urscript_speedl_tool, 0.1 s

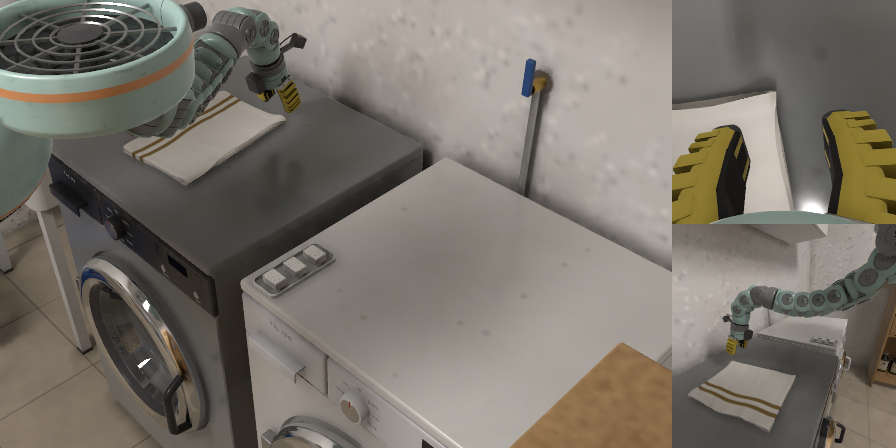R -129 878 1556, 15 95 29, 78 6 -62, 46. Camera 958, -1 62 79, 100 1 0

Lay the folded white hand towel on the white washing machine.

speedl(in_tool([0.004, -0.004, 0.005, 0.00, 0.00, 0.00]), a=5)
rq_move(123)
